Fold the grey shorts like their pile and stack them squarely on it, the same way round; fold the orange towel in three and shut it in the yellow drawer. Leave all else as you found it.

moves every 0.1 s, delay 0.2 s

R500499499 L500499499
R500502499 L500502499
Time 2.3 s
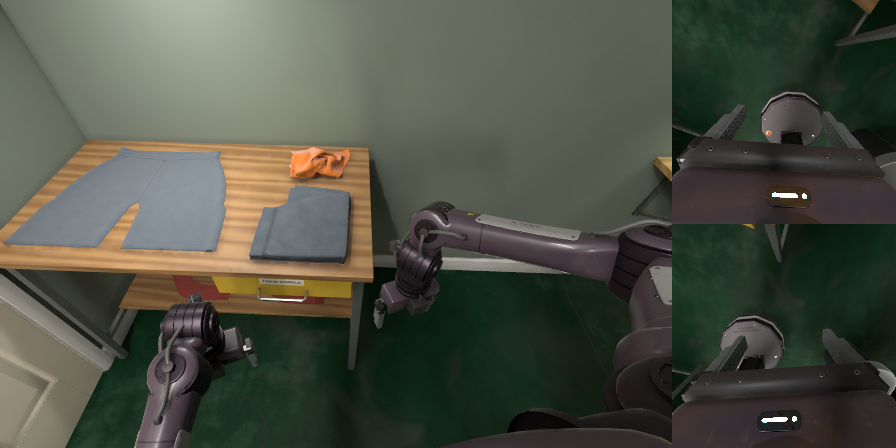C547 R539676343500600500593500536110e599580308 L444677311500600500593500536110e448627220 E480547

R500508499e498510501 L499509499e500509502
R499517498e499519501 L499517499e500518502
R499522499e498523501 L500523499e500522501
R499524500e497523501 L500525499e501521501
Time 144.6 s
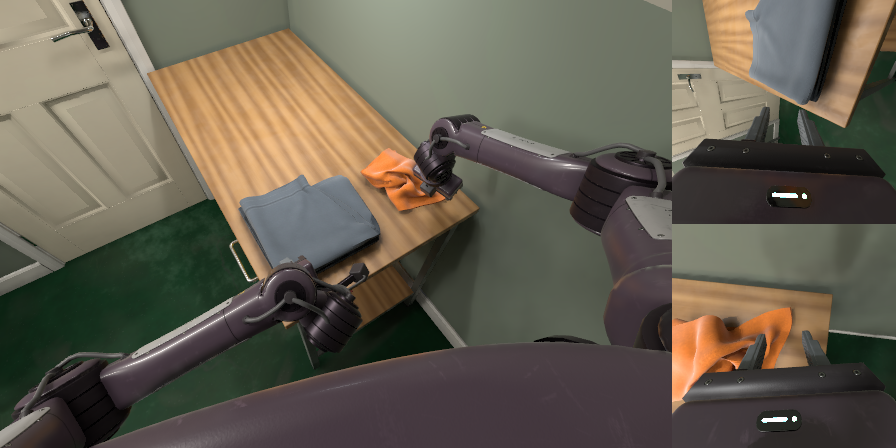C557 R570675391534588533570500428051e588580313 L478652320459566563536575445040e424613256 E486557

R500501500501501500500
hold
R500498498
hold
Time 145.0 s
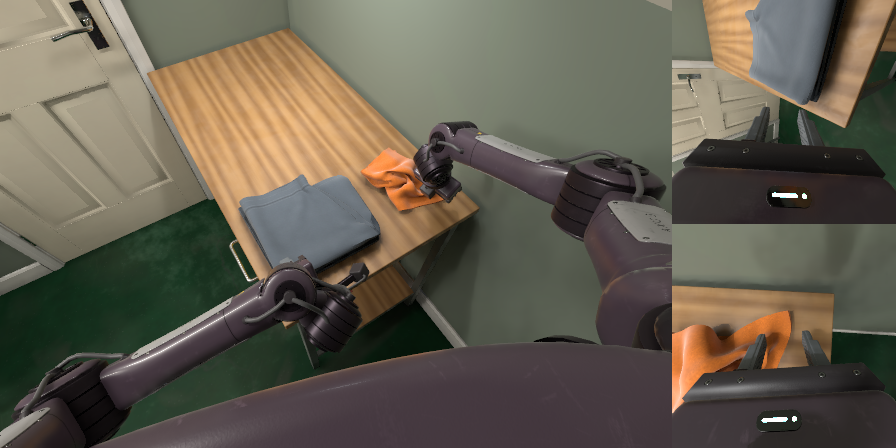C557 R572679392536588532566500425051e585583313 L478652320459566563536575445040e424613256 E486557

hold
hold
R499498500
hold
hold
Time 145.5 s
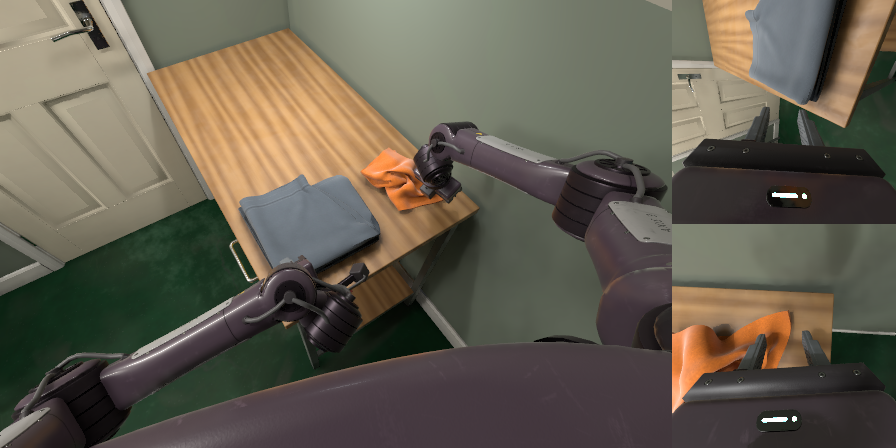C557 R572679392536588532566500425051e585583313 L478652320459566563536575445040e424613256 E486557

hold
R501500499
R502502499500500500497
R502503499
R502504500
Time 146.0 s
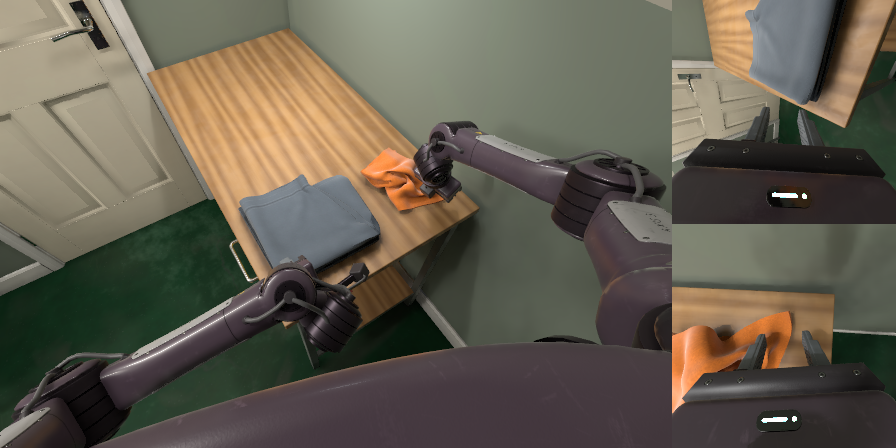C557 R572679393536588532566500425051e585583313 L478652320459566563536575445040e424613256 E486557

R503504500
R503504500
R503504500
R503504500
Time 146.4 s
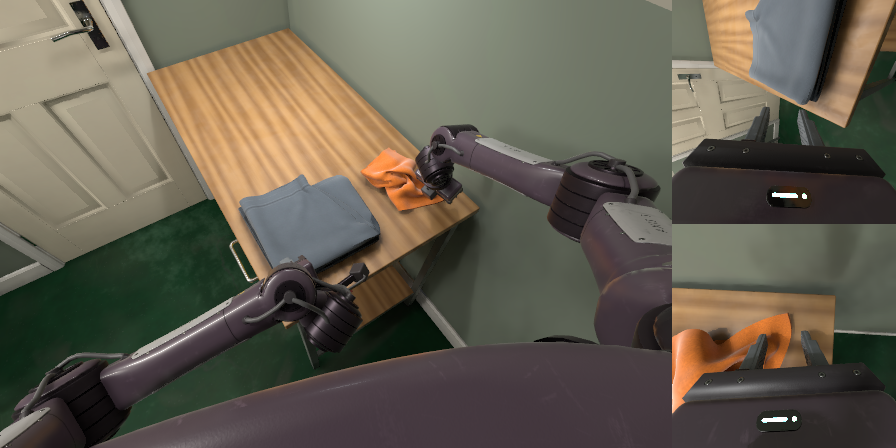C557 R574682393536588532566500425048e584583313 L478652320459566563536575445040e424613256 E486557

R502503499
R501502499
R500501499500499500500
hold
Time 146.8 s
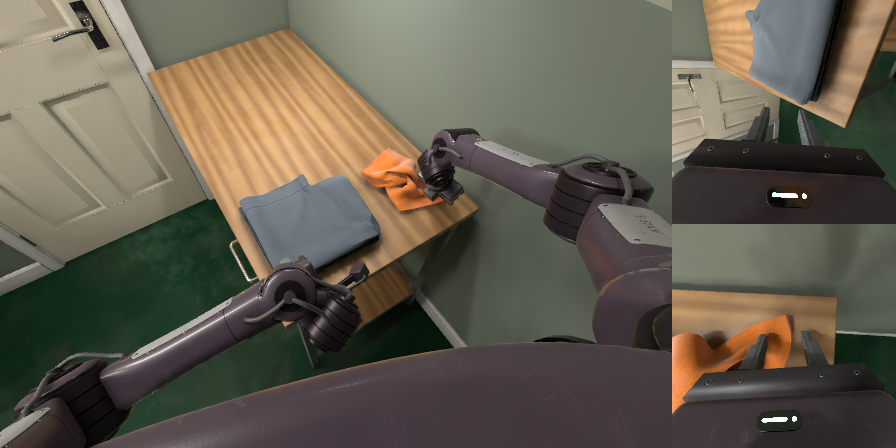C557 R575684394536588532566500425048e583584313 L478652320459566563536575445040e424613256 E486557

hold
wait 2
R500499499
R500500499
R500500499
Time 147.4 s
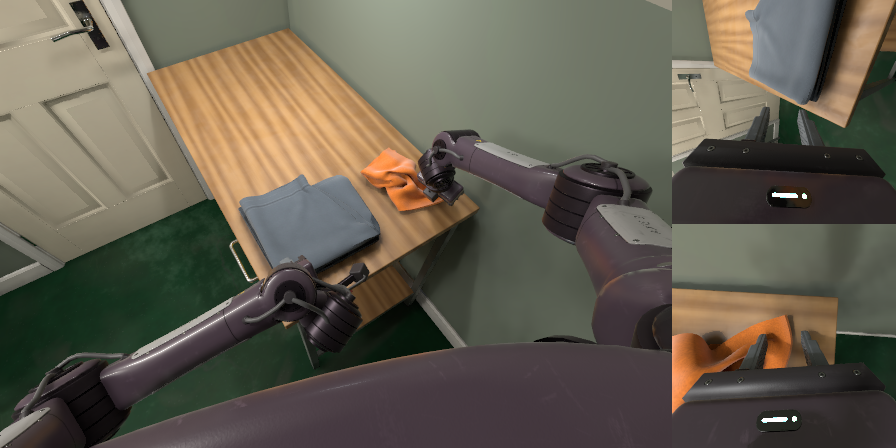C557 R575685394536588532567500425048e583584313 L478652320459566563536575445040e424613256 E486557

R500500499
R500500499
hold
R500500498
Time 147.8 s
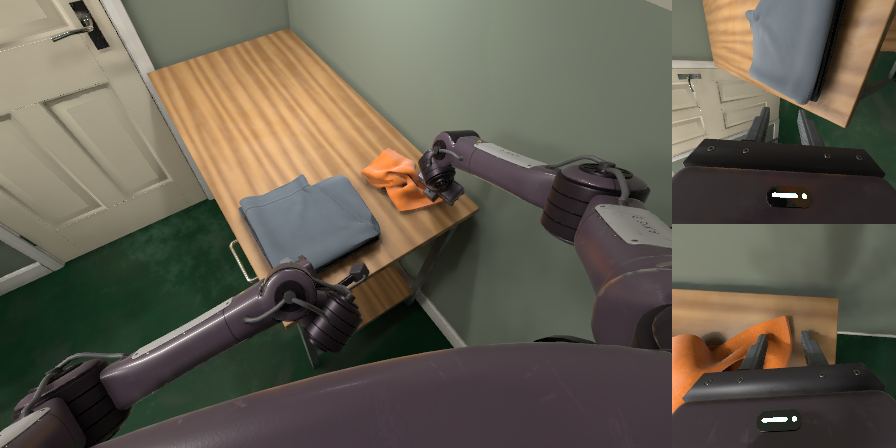C557 R576685394536588532567500425048e582585313 L478652320459566563536575445040e424613256 E486557

hold
R500500499
R501500499
hold
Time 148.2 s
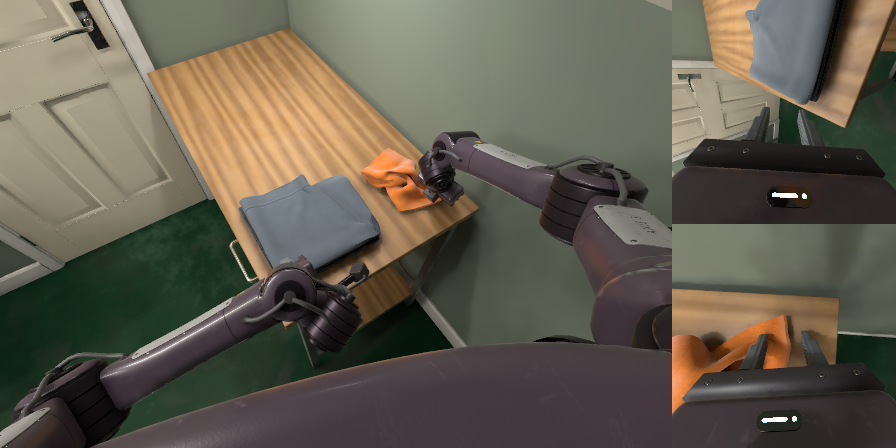C557 R576686394536588532567500425048e582585313 L478652320459566563536575445040e424613256 E486557

R500500499500500500493
hold
hold
hold
hold
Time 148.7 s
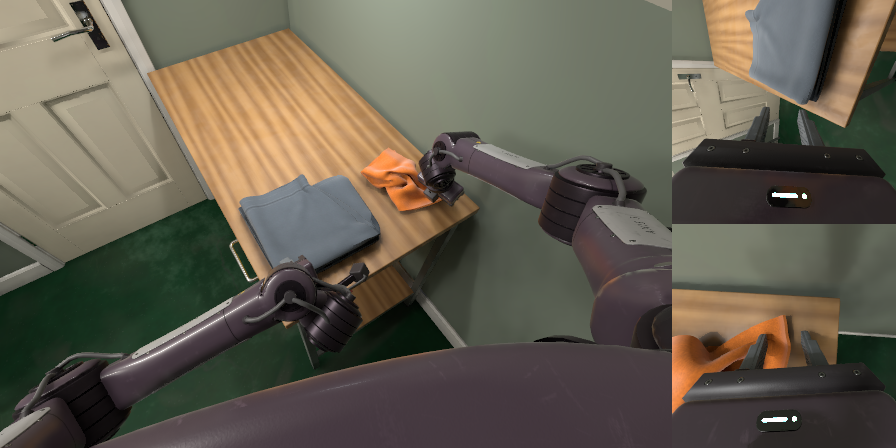C557 R576686395535588532567500426048e582585313 L478652321459566563536575445040e424613256 E486557

hold
R501500498500500500493
hold
hold
